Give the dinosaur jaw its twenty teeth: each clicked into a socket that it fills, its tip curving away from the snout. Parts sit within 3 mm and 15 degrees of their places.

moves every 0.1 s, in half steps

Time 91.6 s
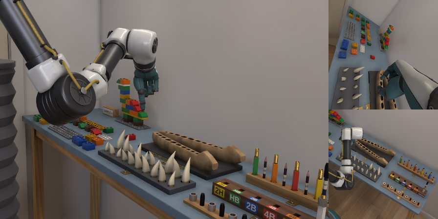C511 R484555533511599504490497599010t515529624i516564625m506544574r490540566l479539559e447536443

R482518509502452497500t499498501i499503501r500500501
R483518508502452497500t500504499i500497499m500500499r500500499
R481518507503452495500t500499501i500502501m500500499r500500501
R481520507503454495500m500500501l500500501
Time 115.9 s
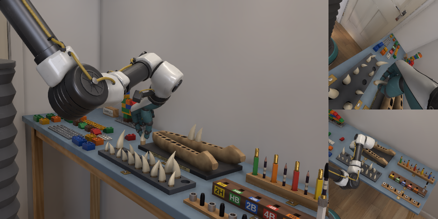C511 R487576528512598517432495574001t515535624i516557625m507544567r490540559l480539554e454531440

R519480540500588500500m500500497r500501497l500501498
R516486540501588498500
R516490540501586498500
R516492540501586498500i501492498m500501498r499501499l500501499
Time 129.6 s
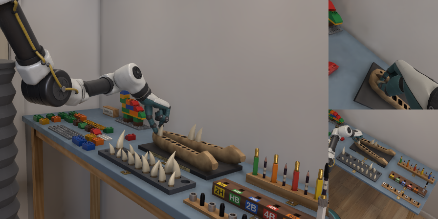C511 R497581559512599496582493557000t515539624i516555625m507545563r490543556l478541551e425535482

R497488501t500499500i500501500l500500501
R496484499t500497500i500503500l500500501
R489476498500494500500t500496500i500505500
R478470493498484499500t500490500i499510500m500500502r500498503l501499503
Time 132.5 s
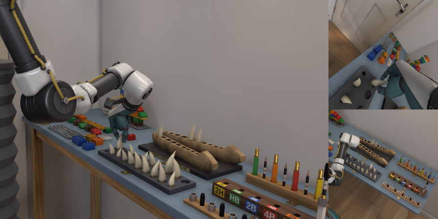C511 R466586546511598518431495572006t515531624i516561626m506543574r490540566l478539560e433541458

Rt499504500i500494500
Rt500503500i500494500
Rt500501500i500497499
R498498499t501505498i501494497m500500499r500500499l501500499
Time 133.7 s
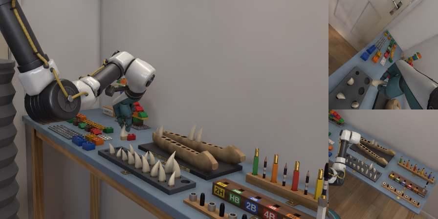C511 R471575545513598517439495579003t515533624i516557625m506544567r490540559l479539553e436540457

R575446493500568500500
R580462496500582500500m500500497l500501499
R575474500500584500500
R570484504501584498500m500501498r499501499l500501499
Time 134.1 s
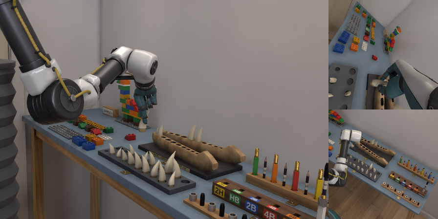C511 R487568544519598507489495599003t515532624i516557625m506544564r490541557l479540552e438540454

R568490507499582497500
R568496510499582497500
R570500511499580497500m500500499r500501499l500501499
R574506516499578497500
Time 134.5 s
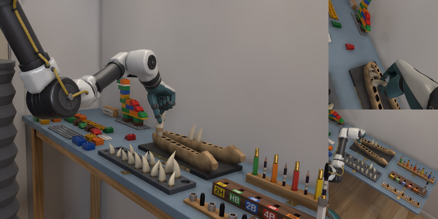C511 R502568545520598496543495590003t515532624i516557625m506545563r490542556l478541551e435539463

R578508521498576499500
R580510528499566497500
R576512530499552497500
R558512525499532497500
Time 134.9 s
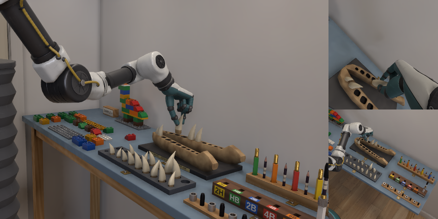C511 R517571550517598488576495565003t515532624i516557625m506545563r490542556l478541551e438532478

R536508517498514499500
R514506507
R503504502
hold
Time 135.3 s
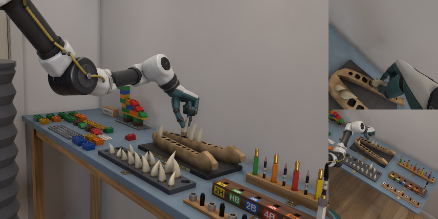C511 R521573552517598487578495563003t515532624i516557625m506545563r490542556l478541551e441528483

R497498501501500498500
hold
hold
hold
R497498498498504499500
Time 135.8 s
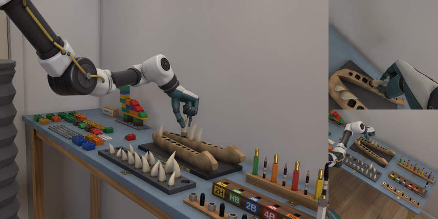C511 R521573552517598487578494562003t515532624i516557625m506545563r490542556l478541551e441528483

R497500501497508498500
R497502501
R497502501
R498506499500502500500
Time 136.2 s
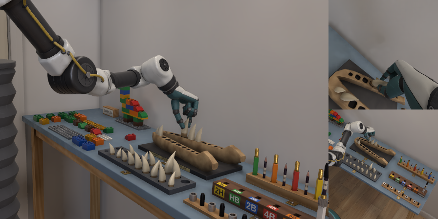C511 R521574552518597485580495560003t515532624i516557625m506545563r490542556l478541551e440528484

R497508498
R496504499
Rt502511497i501491497r500501500
hold
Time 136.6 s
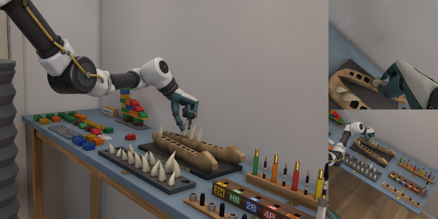C511 R521575552517597485580495559003t515533624i516557625m506545563r490543556l478541551e440528484

R498496499
hold
hold
hold
hold
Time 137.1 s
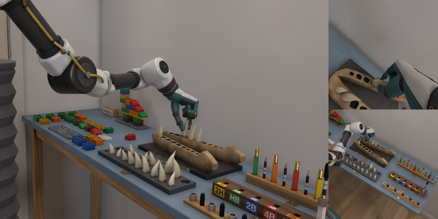C511 R521575552517597485580495559003t515533624i516557625m506545563r490543556l478541551e440528484

R498494499
hold
hold
hold
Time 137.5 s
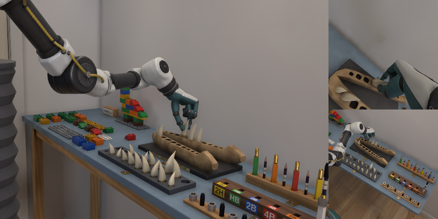C511 R521575552517597485580495559003t515533624i516557625m506545563r490543556l478541551e440528484

R497508498500502500500t503521493i504481492m500500501r500500501l500500501
R495520497500506500500t505533484i507469483
R492530497t505538480i506463477
R489532495t506538479i504462476r500500499
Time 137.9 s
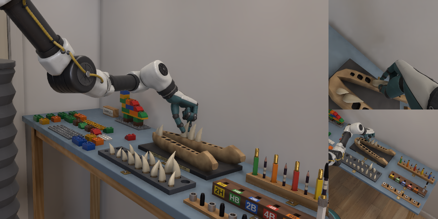C511 R521578552518597485582494557001t512535623i517556625m506545564r490543557l478541552e440527485

R487542491t509538480i507463477m500500499l501500499
R486550488t508537480i508462476
R488552489t508536481
R488546489
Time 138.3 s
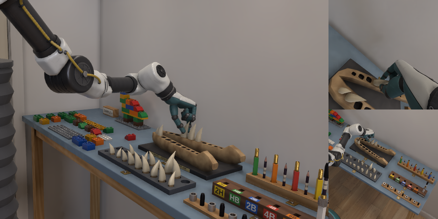C511 R520578552520597487582491557000t510537622i516558625m506545563r490543556l478541551e440528485

R494528491
R501510496
R502498497
R502488497
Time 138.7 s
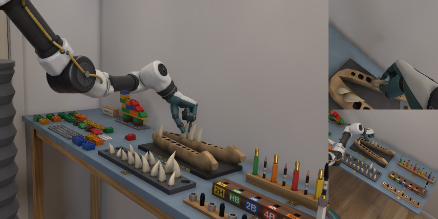C511 R521578552517597485582494557000t512536623i516558625m506545563r490543556l478541551e440528485

R501486498
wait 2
Rt506529487i506470485
R499486497t502510497i502489496
R499484497t500499500i500501500
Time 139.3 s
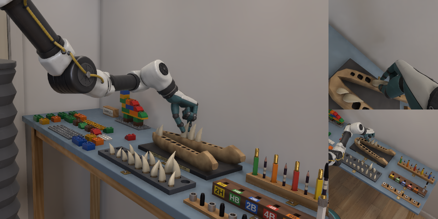C511 R521577552517597485582495557002t513534624i516557625m506545563r490543556l478541551e440528485

R498482499t500497500i500503500
R496472499501502498500t499496499i499505499
R486466500500504500500t501495500i499507500m500499505r500499502l500500503
R465458498502516501500i499505500m500499504r500498506l500499503
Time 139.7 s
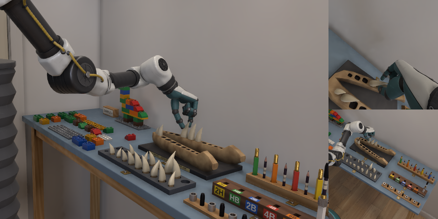C511 R520573552517597485583494556009t512530623i516562625m506544564r490543557l478541551e440528485

R443454498502530501500t502500501i499501500m500499511r500498509l500498508
R420464487503550502500t502506500i500494499m500500507l501498506
R406478475505568503500t502502500i500499500m500500506l501499505
R409496463506578502500t501504499i500497499m500501501l500500501
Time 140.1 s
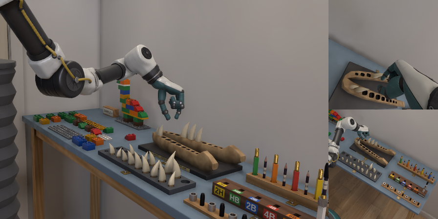C511 R506566550511598483596494528005t515532624i516561625m506543573r490541565l479539559e430531487

R421508456506580502500t500498501i499502501m500500501r500500501l500500501
R428522449506580502500i500502501
R432528447506578499500
R427538443504576498500
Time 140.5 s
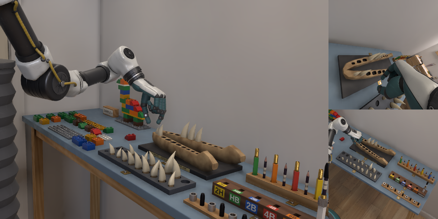C511 R492570541502599486597495474008t515530625i516563626m507543574r490541566l479539560e422533488

R426544442504570498500
R433548450503554499500
R443548459503536499500
R465536476500516500500
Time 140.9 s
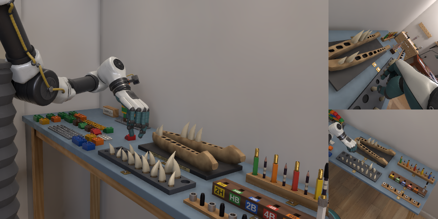C511 R479579531498599489580495440009t515530625i516564626m507543574r490541566l479539560e415536485

R483524489500506500500
R495510497
hold
hold
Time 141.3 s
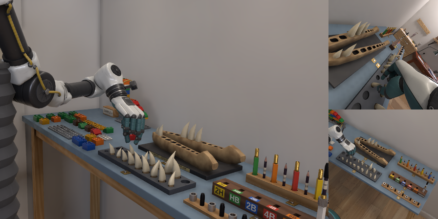C511 R477583530498599489578495438009t515530625i516564626m507543574r490541566l479539560e414536484

hold
R497508501500498500500
R497520501
R496528499500498500500
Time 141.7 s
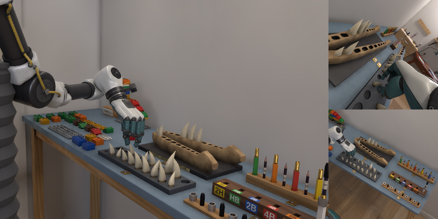C511 R477585530498599488579495439009t515530625i516564626m507543574r490541566l479539560e414536484

R497528501500498500500t500506500i500495500
R498520499
R498512499t500506500i500494500
Rt500506500i501494500
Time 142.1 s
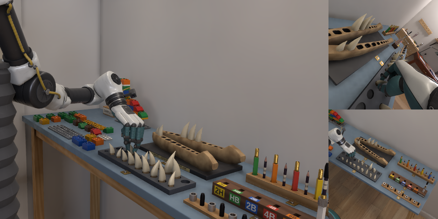C511 R477590530498599488579495439000t515535625i516559626m507543574r490541566l479539560e414537484

Rt500501500i500497500
Rt501505498i501495498m500500499r500500499l500500499
Rt501507497i501494497m500500497r500500497l501500497
Rt501509497i501492497
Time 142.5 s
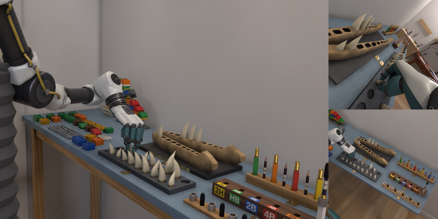C511 R477590530498599488579495439000t515536624i516558625m507543572r490541564l479539558e414537484

Ri501492498m500500497r500500497l501500497
R497494501m500500497r500500497l500500497
R497478501m500500497
R502456501m500500497r500501497l500501498
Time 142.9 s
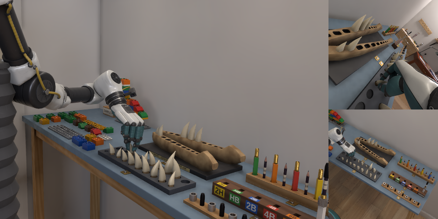C511 R477587530498599488579495439000t515536624i516557626m507544569r490540561l479539555e414537484

R516436501500494500500
R538428501500482500500
R574432502500460500500
R601444501500438500500
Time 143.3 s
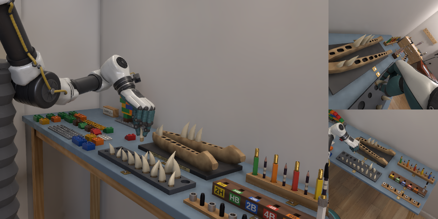C511 R487575531499599488589495455000t515536624i516557626m507544567r490541559l479540554e418537483

R611464500500424500500
R608480501501416498500
R604490500501414498500
R599496500501416498500
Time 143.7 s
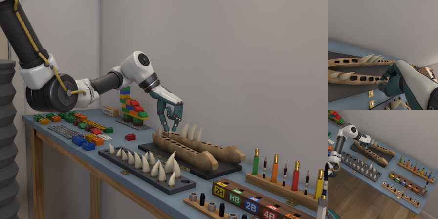C511 R510572531505599489599496510000t515536624i516557626m507544567r490541559l479540554e431538472

R604502500501418498500
R609508504501422498500
R609508504503436499500
R599508504503454499500
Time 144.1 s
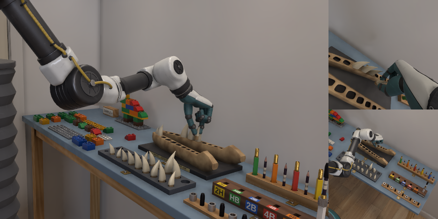C511 R531573532510599493583496556000t515536624i516557626m507544567r490541559l479540554e448532464

R574508504503474499500
R547508503
R519506501
R506506499501500498500
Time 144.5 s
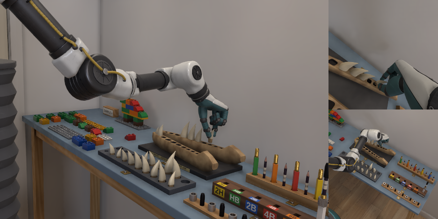C511 R540575532510599495578495562000t515536624i516557626m507544567r490541559l479540554e455526467

hold
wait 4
R496496499
hold
R496496499
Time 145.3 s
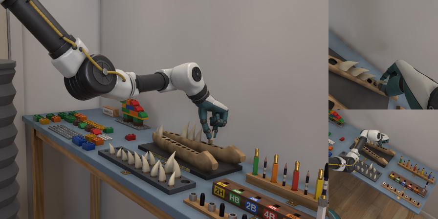C511 R540576532511599495578494562000t515536624i516557626m507544567r490541559l479540554e455526468

hold
hold
R495496497504502498500
R493498496508504496500
R495500497
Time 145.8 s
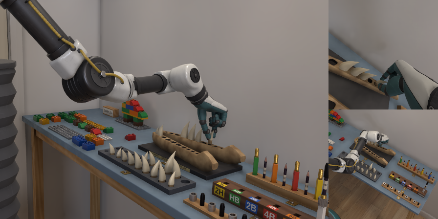C511 R540576532512599498579491561000t515536624i516557626m507544567r490541559l479540554e454528466

R497502498
R497506501
R497508501
R497506501
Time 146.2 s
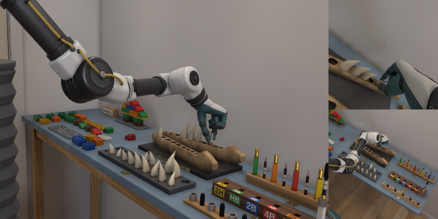C511 R540578532513599498579491560000t515536624i516557626m507544567r490541559l479540554e454528466

hold
hold
hold
R497506498500504500500t502516495i503484494
R495518497500508500500t504528488i506472487l500501500
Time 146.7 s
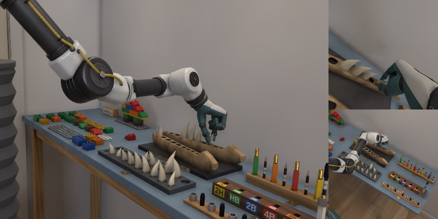C511 R540579532513599498580491560000t515537624i516557626m507544567r490541559l479540554e453528466

R492528497500508500500t505538481i508463479m500501498r499501499l500501499
R489532495i508463478r499501498l500501498
R486544493t506537481m500500497r500501498
R485552490m500500497r500501498
